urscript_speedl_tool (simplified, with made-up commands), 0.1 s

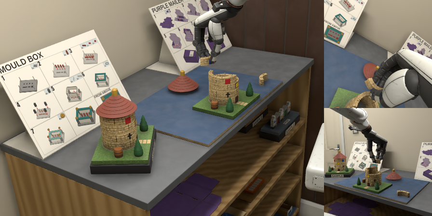R 127 532 1500, -1 100 0, -65 -1 76, 11, tips 22 51 176, 34 84 178, 9 81 178, -14 60 80, -31 59 73. Base. Camera 708, -3 43 90, 100 6 0

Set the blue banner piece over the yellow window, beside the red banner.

speedl(in_tool([-0.031, -0.039, -0.011, 0.03, 0.01, -0.53]), a=5)
rq_move(255)
set_thumb([0.000, 0.000, 0.000])
set_index([0.000, 0.000, 0.000])
set_middle([0.000, 0.000, 0.000])
set_ring([0.000, 0.000, 0.000])
set_little([0.000, 0.000, 0.000])
set_base([0.000, 0.000, 0.00])
